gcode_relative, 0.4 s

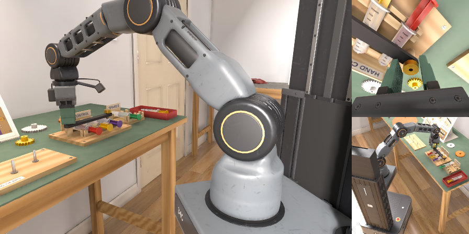R 434 -404 69, 0 0 -100, -8 100 0, 33. Base. Camera 325 390 259, -28 -93 -24, -96 28 1

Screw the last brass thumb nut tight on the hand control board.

G91 G1 X0.1 Y-0.2 Z-0.3 A0.1 B-0.1 C46.3 S33.3
